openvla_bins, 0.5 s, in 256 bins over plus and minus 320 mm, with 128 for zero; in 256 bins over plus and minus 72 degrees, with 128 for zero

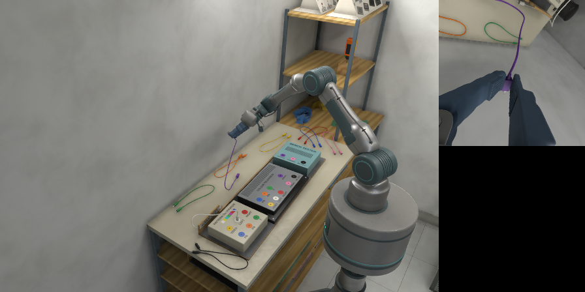R 67 -57 1904, -76 64 12, -26 -13 -96, 13. Base. Camera 1325, -2 -83 -55

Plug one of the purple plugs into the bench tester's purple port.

129 130 130 122 131 131 0 128 128 128
